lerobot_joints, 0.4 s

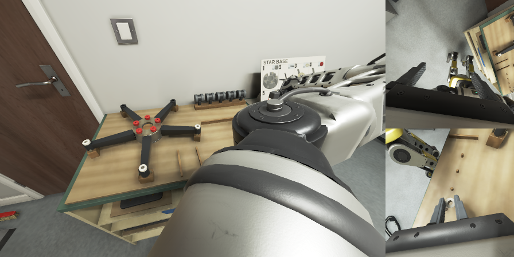R joints 74 134 -109 81 -43 89 -135, 28 -558 78, 21 59 -78, 94 -35 -1, 22. L joints 169 40 -124 90 -34 115 -136, 295 235 485, 0 0 -100, 0 -100 0, 110. Torso joints 370. Base. Head -60 42. Camera 81 -72 450, 37 -64 -67, -87 -50 0
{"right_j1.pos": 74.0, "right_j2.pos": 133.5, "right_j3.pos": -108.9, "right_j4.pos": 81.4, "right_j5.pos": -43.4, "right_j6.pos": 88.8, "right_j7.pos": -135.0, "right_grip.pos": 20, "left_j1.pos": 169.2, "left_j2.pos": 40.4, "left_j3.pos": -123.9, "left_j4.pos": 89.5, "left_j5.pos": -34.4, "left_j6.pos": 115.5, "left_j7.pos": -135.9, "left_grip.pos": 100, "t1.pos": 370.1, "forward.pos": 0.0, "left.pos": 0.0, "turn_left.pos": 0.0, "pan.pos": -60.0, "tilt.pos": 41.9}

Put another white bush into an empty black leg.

{"right_j1.pos": 67.3, "right_j2.pos": 128.7, "right_j3.pos": -95.3, "right_j4.pos": 91.4, "right_j5.pos": -40.5, "right_j6.pos": 78.7, "right_j7.pos": -111.4, "right_grip.pos": 0, "left_j1.pos": 169.2, "left_j2.pos": 40.3, "left_j3.pos": -123.9, "left_j4.pos": 89.5, "left_j5.pos": -34.4, "left_j6.pos": 115.5, "left_j7.pos": -135.9, "left_grip.pos": 100, "t1.pos": 370.1, "forward.pos": 0.0, "left.pos": 0.0, "turn_left.pos": 0.0, "pan.pos": -59.9, "tilt.pos": 41.9}
